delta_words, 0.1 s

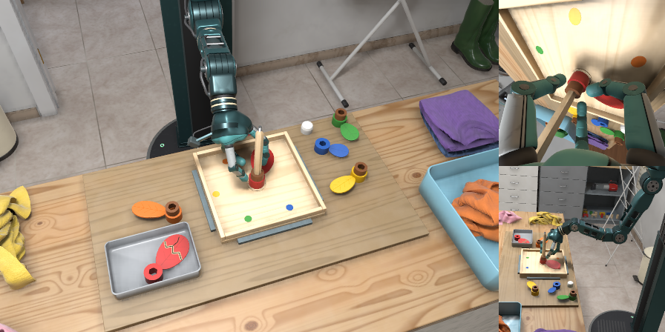R 19 885 697, 37 88 -28, 26 19 95, 44, tips 0 -37 152, 14 8 137, -32 18 153. Camera 966, 2 78 62, 100 -3 0

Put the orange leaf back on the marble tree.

R left 21 up 5 away 12 cw 1 open 1t500500500i500500500m500501501
